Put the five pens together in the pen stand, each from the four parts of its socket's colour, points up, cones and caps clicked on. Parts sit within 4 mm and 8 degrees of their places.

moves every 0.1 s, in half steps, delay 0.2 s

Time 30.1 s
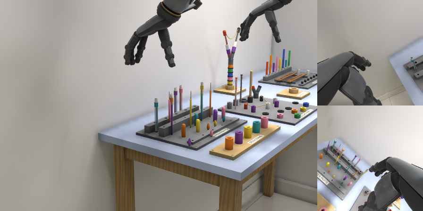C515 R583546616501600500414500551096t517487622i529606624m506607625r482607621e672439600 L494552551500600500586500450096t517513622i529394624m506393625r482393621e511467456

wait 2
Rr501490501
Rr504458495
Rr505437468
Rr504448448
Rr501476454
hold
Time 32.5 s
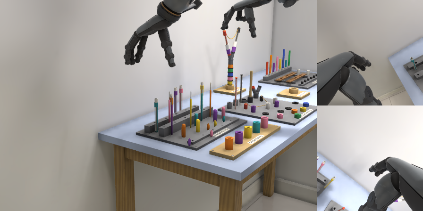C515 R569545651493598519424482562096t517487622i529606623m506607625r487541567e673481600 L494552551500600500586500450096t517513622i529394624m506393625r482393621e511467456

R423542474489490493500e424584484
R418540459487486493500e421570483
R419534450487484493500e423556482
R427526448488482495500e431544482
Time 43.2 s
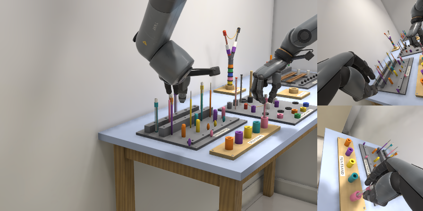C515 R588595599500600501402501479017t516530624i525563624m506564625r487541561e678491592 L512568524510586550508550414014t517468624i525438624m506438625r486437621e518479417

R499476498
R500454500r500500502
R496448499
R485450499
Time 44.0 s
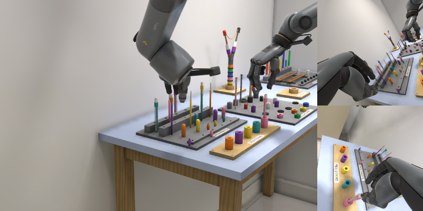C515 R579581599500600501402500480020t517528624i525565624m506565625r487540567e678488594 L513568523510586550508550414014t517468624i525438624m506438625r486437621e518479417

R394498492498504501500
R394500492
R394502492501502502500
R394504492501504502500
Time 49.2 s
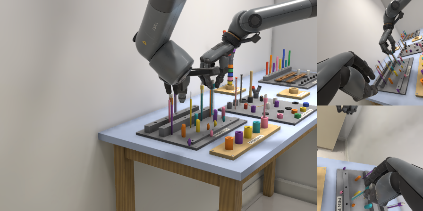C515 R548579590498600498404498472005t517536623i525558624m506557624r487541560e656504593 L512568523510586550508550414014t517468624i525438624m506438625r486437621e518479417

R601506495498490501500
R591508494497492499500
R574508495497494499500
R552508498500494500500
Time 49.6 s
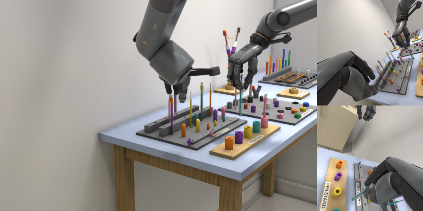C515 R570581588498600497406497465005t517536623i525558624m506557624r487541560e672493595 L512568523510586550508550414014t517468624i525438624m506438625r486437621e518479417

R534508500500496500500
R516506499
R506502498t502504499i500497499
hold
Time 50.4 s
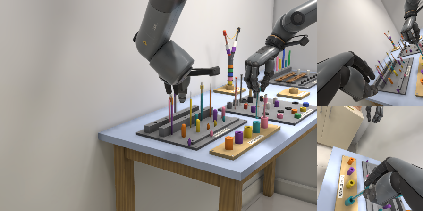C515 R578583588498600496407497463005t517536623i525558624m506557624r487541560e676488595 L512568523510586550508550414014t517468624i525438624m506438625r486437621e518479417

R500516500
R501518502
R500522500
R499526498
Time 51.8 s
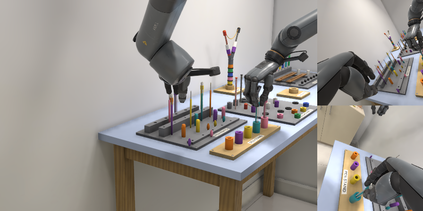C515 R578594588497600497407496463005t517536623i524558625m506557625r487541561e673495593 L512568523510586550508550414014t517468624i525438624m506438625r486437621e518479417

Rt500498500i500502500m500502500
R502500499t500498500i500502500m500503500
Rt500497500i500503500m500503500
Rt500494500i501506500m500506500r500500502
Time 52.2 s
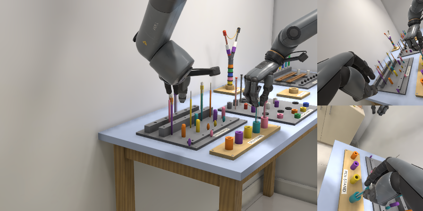C515 R578594588497600497407496463008t517534624i525559625m506558625r487541561e673495593 L512568523510586550508550414014t517468624i525438624m506438625r486437621e518479417

Rt500495500r500499504
Rt500497500r500499504
R498496501i500501500r500499504
R500478500
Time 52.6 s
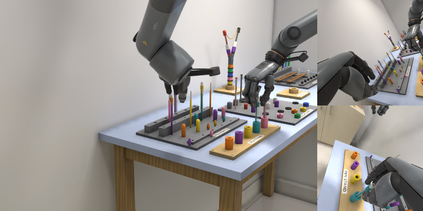C515 R579594588497600497407496463019t517529624i525565625m506564625r487541563e673495593 L512568523510586550508550414014t517468624i525438624m506438625r486437621e518479417

R500458500
R497452503500502500500
R491452511500504500500
R481462531500510500500
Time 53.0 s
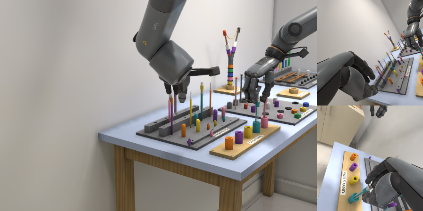C515 R578588588497600497407496463020t517529624i525565625m506565625r487540566e675491594 L512568523510586550508550414014t517468624i525438624m506438625r486437621e518479417

R466474553500518500500
R453484571499522498500
R446490582501526497500
R445494585501526497500
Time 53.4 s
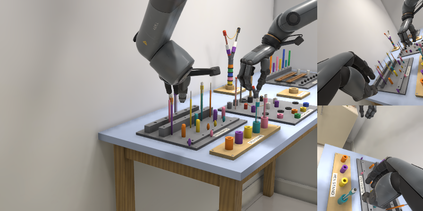C515 R573581597497600497404496472020t517529624i525565625m506565625r487540566e672491596 L512568523510586550508550414014t517468624i525438624m506438625r486437621e518479417

R447496584502526499500
R447498584502526499500
R446500582502528499500
R444502583502528499500
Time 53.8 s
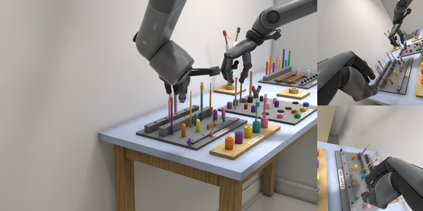C515 R561580615498600498400498491020t517529624i525565625m506565625r487540566e662496597 L512568523510586550508550414014t517468624i525438624m506438625r486437621e518479417

R447504584502526499500
R446506582502526499500
R450508579503524497500
R456508566503522497500 L500500500
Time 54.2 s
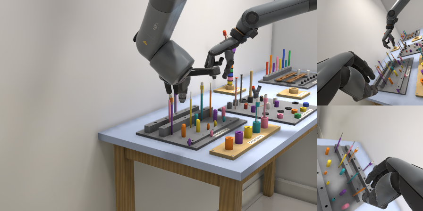C515 R549581634499600499401499512020t517529624i525565625m506565625r487540566e647501597 L512568523510586550508550414014t517468624i525438624m506438625r486437621e518479417

R465510555502518499500
R477514539503512501500
R484514524502508499500
R493508511502504499500
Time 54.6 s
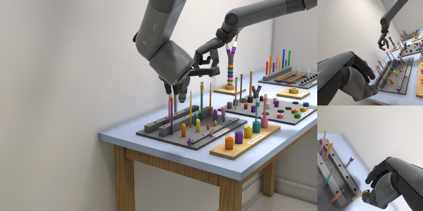C515 R540583648500600499404500527020t517529624i525565625m506565625r487540566e632503597 L512568523510586550508550414014t517468624i525438624m506438625r486437621e518479417

hold
hold
hold
R502514499
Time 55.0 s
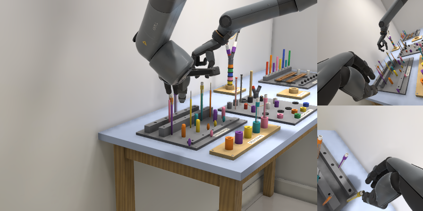C515 R539584650500600500404500529020t517529624i525565625m506565625r487540566e630503596 L512568524510586550508550414014t517468624i525438624m506438625r486437621e518479417

R502528499
R499534498
R500534500t500503500i500498500m500497500
R500534500t500505500i500495500m500495500
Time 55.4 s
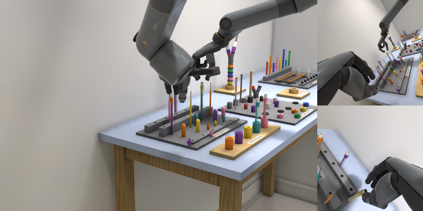C515 R539588650500600500404500529020t517529624i525565625m506565625r487540566e627504595 L512568524510586550508550414014t517468624i525438624m506438625r486437621e518479417

R500530500t500505500m500495500
R500520500t500505500i500495500m500495500
Rt500504500i500495500m500495500
Rt500504500i500495500m500495500
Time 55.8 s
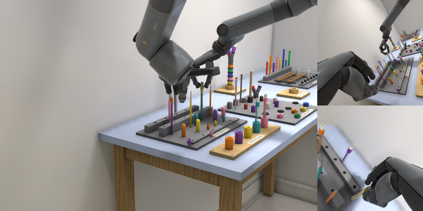C515 R539595649500600500404500529011t517533624i525561625m506560625r487540566e621505592 L512568524510586550508550414014t517468624i525438624m506438625r486437621e518479417

Rt500499500i500495500m500499500
Ri499494500
Rt500505498i500499499m500497498
Rt501508498i500500499r500501498
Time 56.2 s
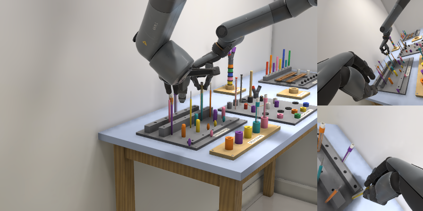C515 R539595649500600500404500529006t517534624i524556625m506557625r487540566e621505592 L512568523510586550508550414014t517468624i525438624m506438625r486437621e518479417

Rm500497499r500500497
hold
Rt500504499i500497499r500500497
hold
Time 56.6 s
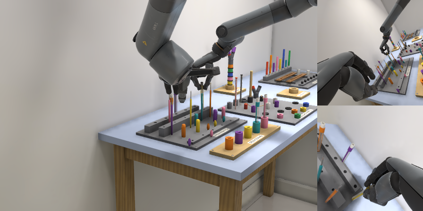C515 R539595650500600500404500529004t517536623i524557625m506557625r487540564e621505592 L512568524510586550508550414014t517468624i525438624m506438625r486437621e518479417

hold
R500476500
R500450500
R502428499
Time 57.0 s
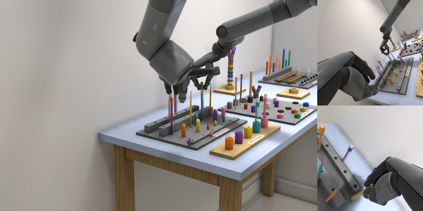C515 R539595649500600500404500529004t517536624i524557625m506557625r487541562e623505593 L512568524510586550508550414014t517468624i525438624m506438625r486437621e518479417

R503414497t499505499m500497499r500501499
R504406492500494500500
R508406485500488500500
R514416464498482501500t500506498m500496498r500500499
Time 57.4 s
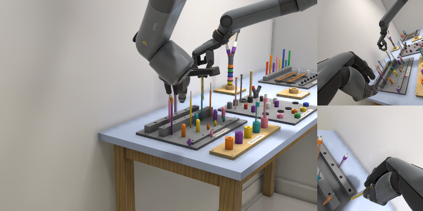C515 R539578649500600501404500529004t517536624i524557625m506557625r487541561e635501598 L512568524510586550508550414014t517468624i525438624m506438625r486437621e518479417

R523434440498478501500e565466519
R534456422498474501500
R541474410498472501500
R541490403498472501500
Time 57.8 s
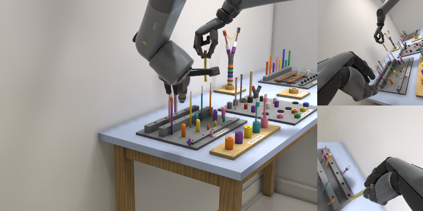C515 R543562640500600501401499515004t517536624i524557625m506556625r487541560e649494602 L512568524510586550508550414014t517468624i525438624m506438625r486437621e518479417

R538500402498470501500
R538510402498470501500
R539514404496470501500
R541518403496470501500
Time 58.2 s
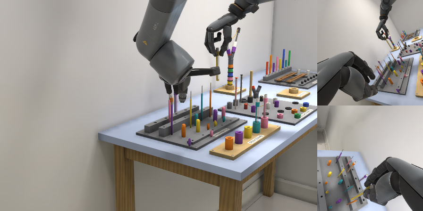C515 R552559619499600501400499493004t517536623i524557625m506556625r487541560e661490601 L512568524510586550508550414014t517468624i525438624m506438625r486437621e518479417

R541520403498470501500
R539526406498472501500
R538532408498472501500
R534542416498472501500
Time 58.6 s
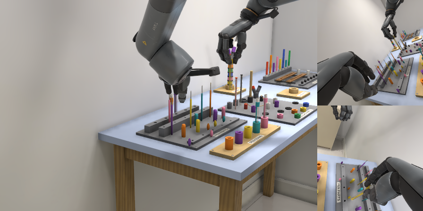C515 R560563598498600499404498471004t517536623i524557625m506556625r487541560e669489599 L512568524510586550508550414014t517468624i525438624m506438625r486437621e518479417

R530552423498474501500
R524556442498480501500
R517556461500484500500
R509546481500490500500
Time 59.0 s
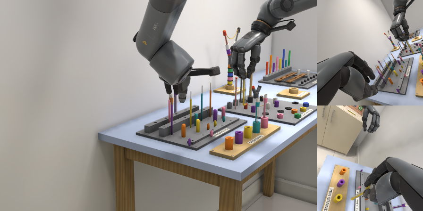C515 R567573580498600498412497453004t517536623i524557625m506556625r487541560e670492596 L512568523510586550508550414014t517468624i525438624m506438625r486437621e518479417

R503532491500494500500
R501516497
R500506500
hold
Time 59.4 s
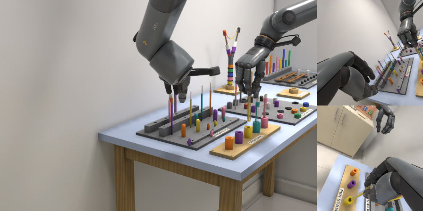C515 R569582576498600498415497447004t517536623i524557625m506556625r487541560e669496595 L512568524510586550508550414014t517468624i525438624m506438625r486437621e518479417

hold
R500504500501500504500
R500510500503500503500
R502514499503500501500
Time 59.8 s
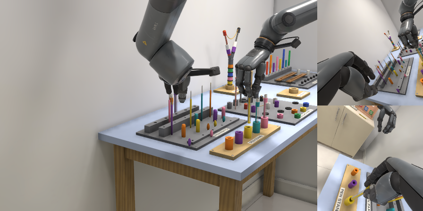C515 R569582576497600498415497447004t517536623i524557625m506556625r487541560e669496594 L512568523510586550508550414014t517468624i525438624m506438625r486437621e518479417

R500514500
R500514500
R499514498
R500518500
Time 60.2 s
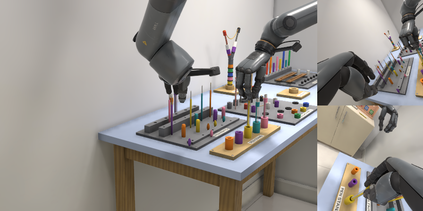C515 R569585576496600499415496447004t517536623i524557625m506556625r487541560e669498593 L512568523510586550508550414014t517468624i525438624m506438625r486437621e518479417

R500524500
R500528500
R500528500
R500522500
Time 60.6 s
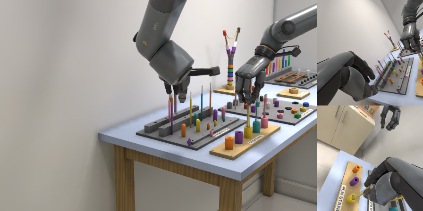C515 R569590576496600499415496447004t517536623i524557625m506556625r487541560e667500592 L512568524510586550508550414014t517468624i525438624m506438625r486437621e518479417

R500516500
hold
hold
hold
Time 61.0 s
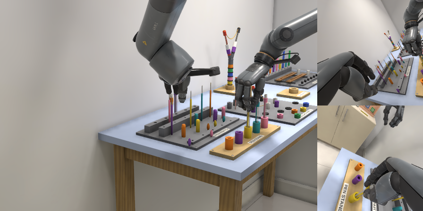C515 R569595576496600499415496447004t517536623i524557625m506556625r487541560e666502591 L512568524510586550508550414014t517468624i525438624m506438625r486437621e518479417

R500502500t500503499i500498499m500498499
Rt500501500i500499500m500499500
Rt500499500i500501500m500501500
Rt500498500i500502500m500502500
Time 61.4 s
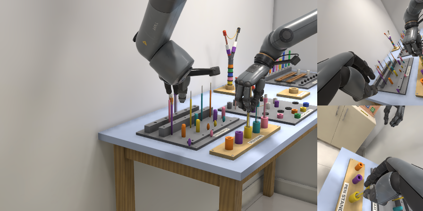C515 R569595576496600499415496447005t517535624i524557625m506556625r487541560e666502591 L512568523510586550508550414014t517468624i525438624m506438625r486437621e518479417

R502500499t500498500i500503500m500503500
Rt500497500i500504500m500503500
Rt500495500i501507500m500507500r500499502
Rr500499504
